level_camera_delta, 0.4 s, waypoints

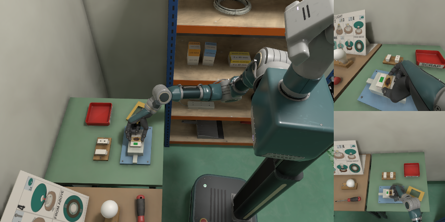R -110 934 528, -1 74 -67, -100 0 2, 21, tips 16 25 124, 16 77 124, 6 44 70, -10 40 62, -21 39 56. Camera 992, 2 81 59, 100 -2 0

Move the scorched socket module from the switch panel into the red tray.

R497493501500500500484t507552470i510442467m500500496r500500496l500500497
